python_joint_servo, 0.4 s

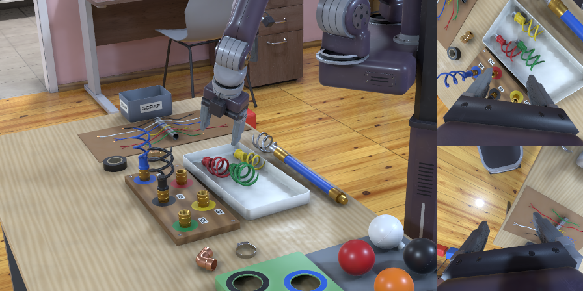R joints -31 32 17 96 0 36 31, 413 27 178, 0 0 -100, 0 100 0, 94. L joints 69 13 50 87 33 41 -8, 254 476 157, 29 -22 -93, -95 1 -30, 74. Torso joints 763. Camera -513 1854 803, 45 -80 -40, -88 -47 -4
right.servo_j([-0.547, 0.553, 0.294, 1.667, -0.001, 0.629, 0.547])
right.gripper.move(0.094)
left.servo_j([1.206, 0.223, 0.876, 1.516, 0.568, 0.715, -0.145])
left.gripper.move(0.074)
torso.move(0.763)

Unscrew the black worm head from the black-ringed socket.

left.servo_j([1.017, 0.351, 0.712, 1.313, 0.078, 0.782, -0.384])
